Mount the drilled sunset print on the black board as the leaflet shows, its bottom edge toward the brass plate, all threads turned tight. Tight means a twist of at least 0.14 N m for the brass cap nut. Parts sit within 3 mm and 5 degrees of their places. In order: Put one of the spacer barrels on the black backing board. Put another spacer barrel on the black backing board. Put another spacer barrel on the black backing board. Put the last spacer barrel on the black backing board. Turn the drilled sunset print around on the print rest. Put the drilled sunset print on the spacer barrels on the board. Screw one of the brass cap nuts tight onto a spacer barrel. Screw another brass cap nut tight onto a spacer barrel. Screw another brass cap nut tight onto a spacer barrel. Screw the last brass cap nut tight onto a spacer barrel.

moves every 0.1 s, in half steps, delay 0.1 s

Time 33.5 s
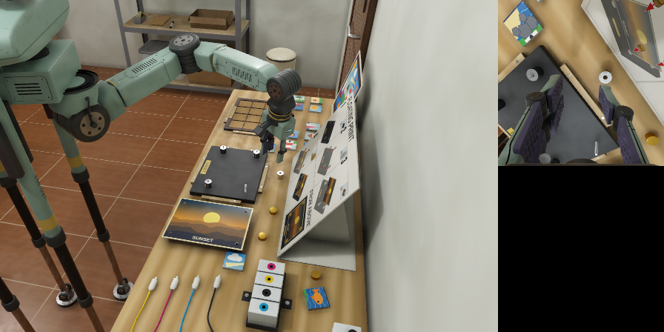C539 R519664478496599515559514421044e452607525

R527502481478578499500
R524506483482570502500
R516512488488546500500
R506516496496518500500
R500512500
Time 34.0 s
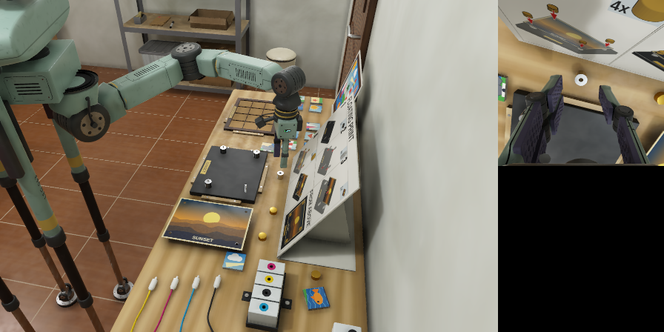C539 R525667474500600500507500400044e452614527

hold
hold
hold
R498522500500500500488
R496544500
R496554500
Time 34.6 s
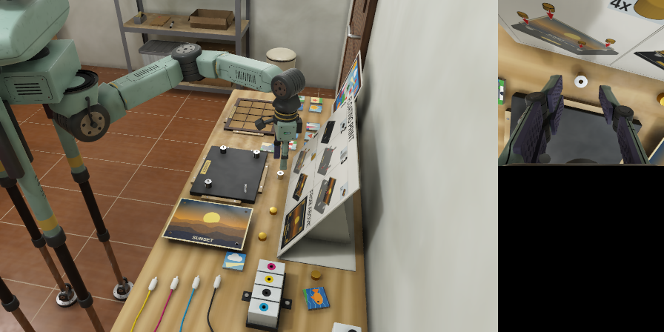C539 R525669474500600500507500400044e452615527

R500546500
R500534500
R500520500
R500508500
hold
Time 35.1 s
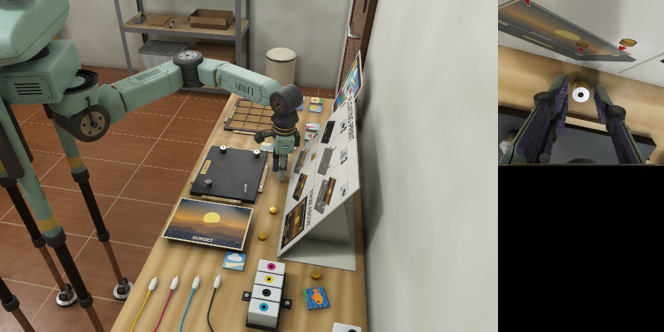C539 R524679474500600500507500400032e452621528

R500500500500500500480
hold
R500502500
hold
hold
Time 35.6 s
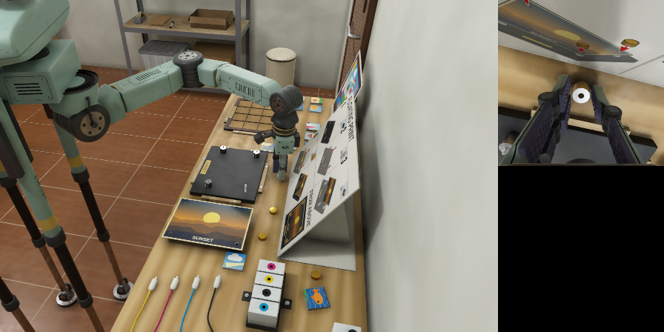C539 R524680474500600500507500400018e452621528

hold
hold
hold
R500458500
R498416500
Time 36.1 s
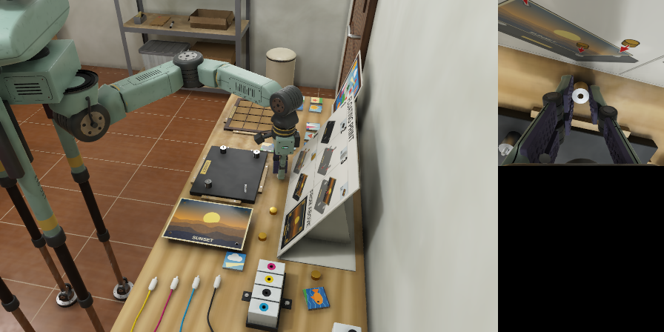C539 R524679474500600500507500400018e452621528

R490402492
R476420481
R457452463
R437480448
R426496438
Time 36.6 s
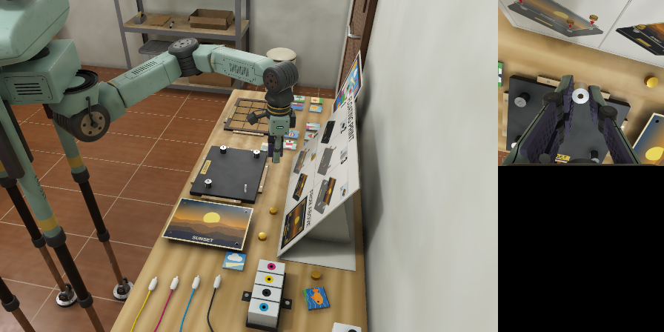C539 R516660467501600501507500400018e450610528

R424500438
R433500446
R445500455
R463500467
R477502479
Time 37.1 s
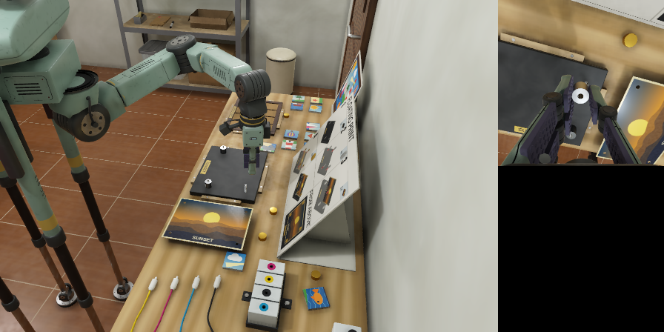C539 R501660455500600501507500400018e449609528

R490502492
R498500498498500500500
R500500500
hold
hold
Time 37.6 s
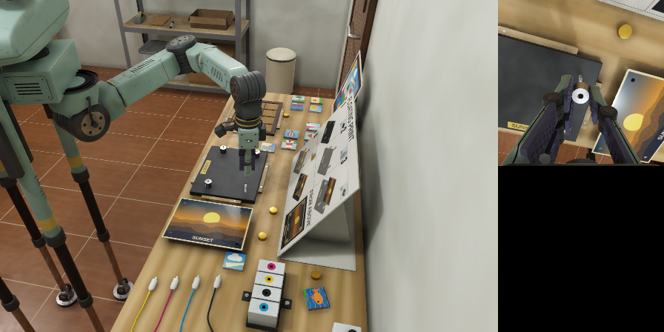C539 R499660453500600500507500400018e450609528

hold
R496512500
R494526500
R496534498
R498532498
R498528500
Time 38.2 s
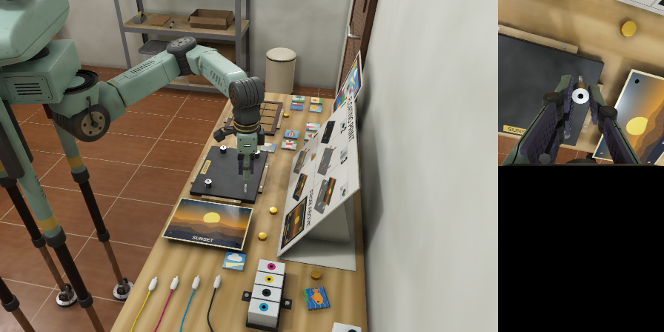C539 R498664453500600500507500400018e450611529

R498524500
R500524500
R502526500
R500528500
R500526500
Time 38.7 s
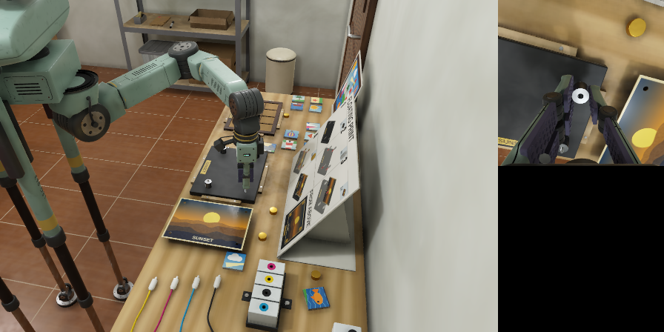C539 R498672453500600500507500400018e450614530

R500518500
R500512500
hold
hold
R500500500500500500516
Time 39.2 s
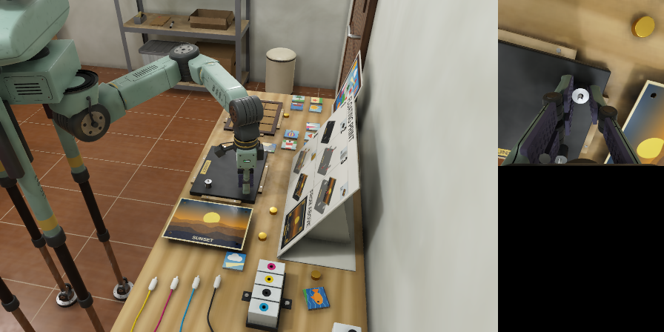C539 R498676453500600500507500400018e450616530

hold
hold
hold
hold
hold
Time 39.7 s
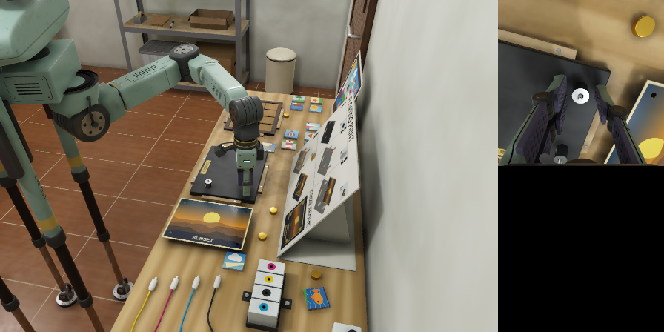C539 R498676453500600500507500400034e450616530

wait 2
R498464498500496500500
R494432492500490500540
R481434473500470500540
R467464453502448500540
R458484439500432500540
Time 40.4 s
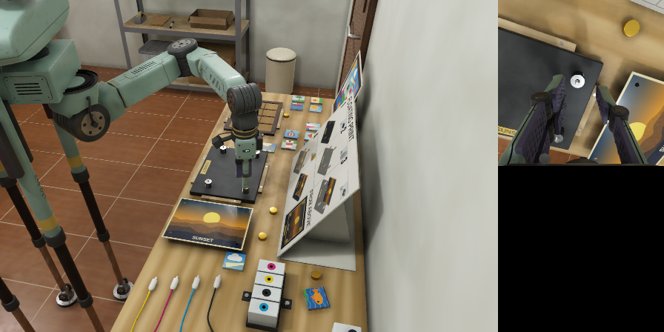C539 R496666451501600500517499401040e450610528

R454492435500426502540
R452492437500424502540
R452494435500422500540
R454494437500424500540
R456494437498428500537
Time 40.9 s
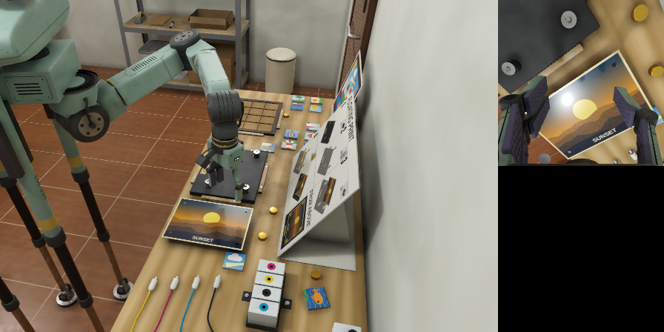C539 R484663434500600501574500432083e455601519

R461494447498438500500e523498465
R471496459498452500500e523514475
R481498471498466502500e517508480
R486498484500480502500e506494486
R494500494500490500500e502498494
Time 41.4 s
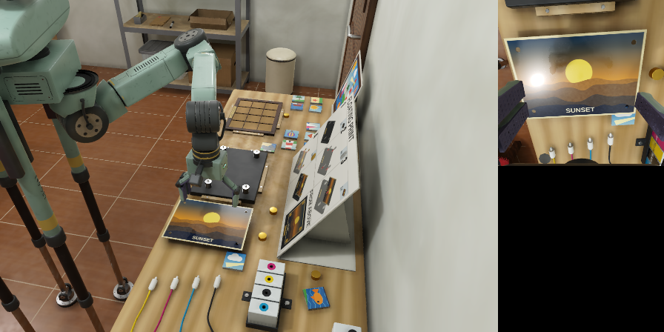C539 R475661421500600500597500477120e460598510

hold
hold
R500500500
R500504500
R498530498
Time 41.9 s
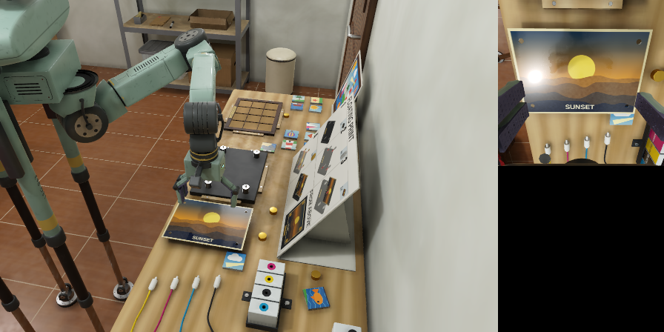C539 R474661420500600500598500481119e461598510

R498558498
R498568500
R498562500
R498550500
R500538500
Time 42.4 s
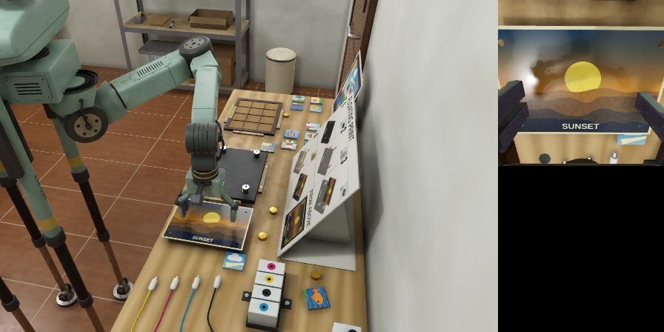C539 R474676420500600500598500481119e463603509

R500524500500502500500
R498516500500508500500
R498508500500530500500
R496506502500554500500
R496506502500568500500
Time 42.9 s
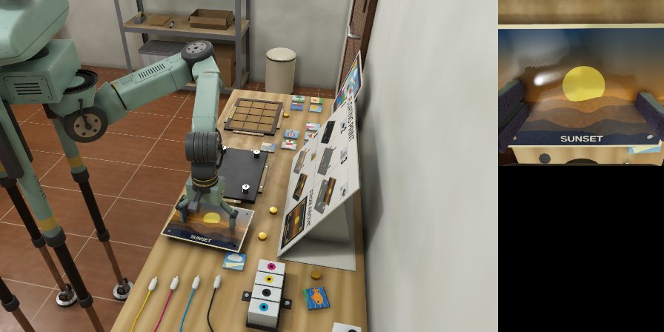C539 R474680420500600500594500467120e464606509

R496506502500570500500
R496506502500572500500
R494506502500570500500
R494506502500570500500
R494506502500570500500
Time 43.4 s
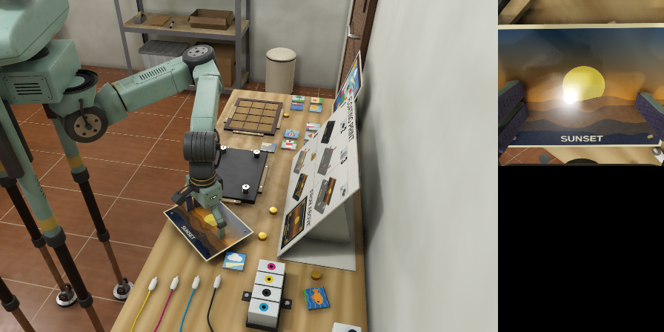C539 R472680420500600500558500418120e464609510

R496506502500570500500
R496506502500570500500
R496506502500572500500
R496506504500570500500
R496506502500552500500
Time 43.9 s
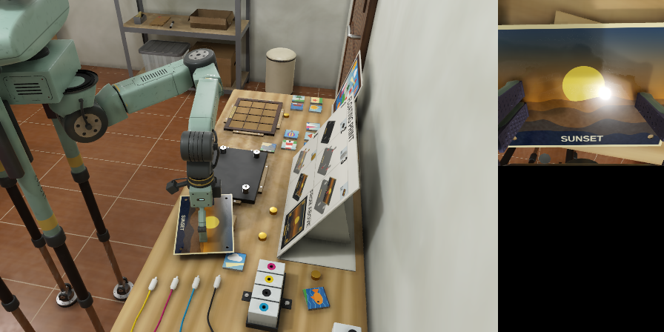C539 R471680421500600500498500400120e464612510

R496504502500532500500
R498496502500516500500
R500482502500506500490
R500458500500502500460
R500432500500500500460
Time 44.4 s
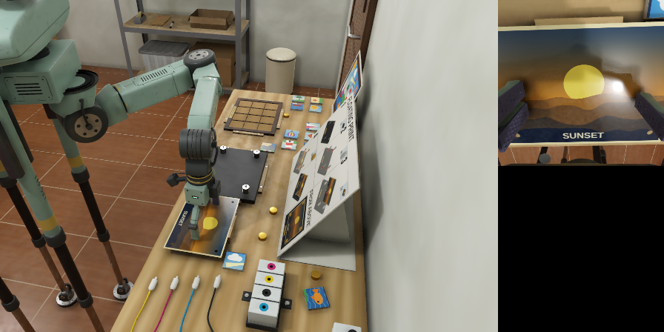C539 R470678421500600500478500403119e464613511

R500410500500500500460
R500404500
R500434500
R500476500500500502460
R500498500500500502460
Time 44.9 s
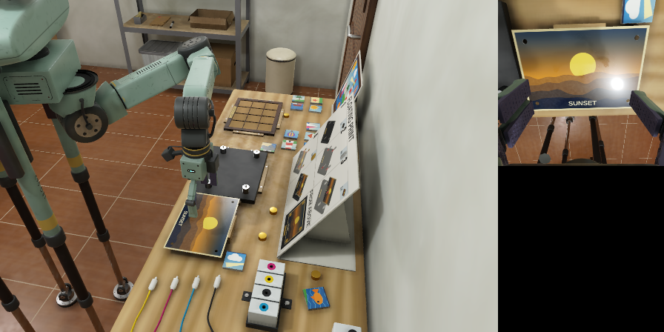C539 R470658421501600500478500403106e462603511

R500502500500500500460
R500500498500500500460
R500500500500500500460
R500500500500500500460
R500500500500500500460
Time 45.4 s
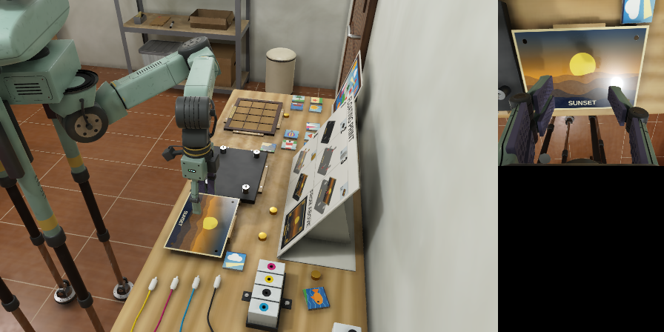C539 R470659421500600500478500403061e462604511

R500500500500500500460
R500500500500500500465
hold
hold
hold
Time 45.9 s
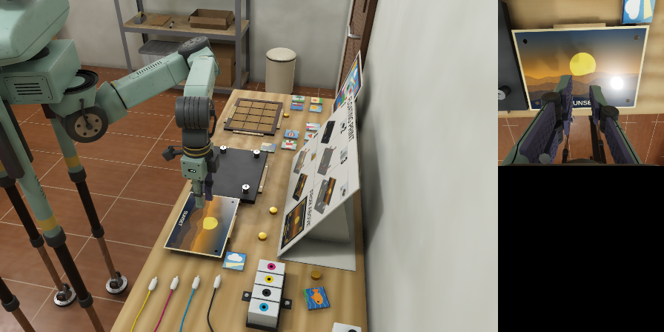C539 R470659421500600500478500403016e462604511

hold
B496501500
B486503500
B473507500
B461510500
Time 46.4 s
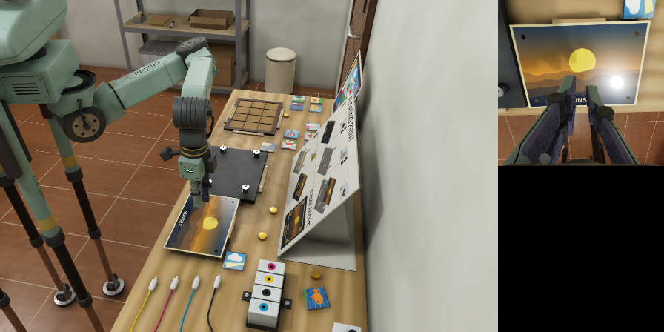C539 R467659421500600500478500403012e460604511

B451513500
B445515500
B438516500
B437516500
B437516500
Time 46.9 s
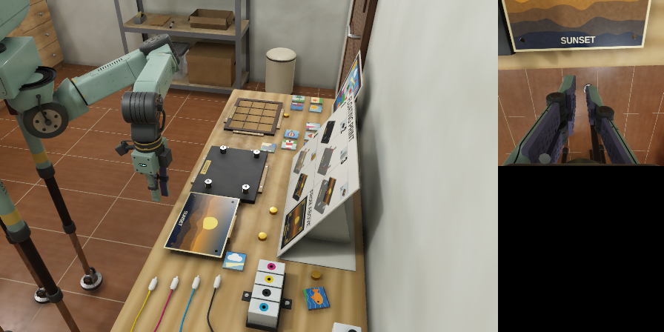C539 R435658426500600500478500403012e426604516

B441516500
B446515500
B454513500
B464509500
B475506500
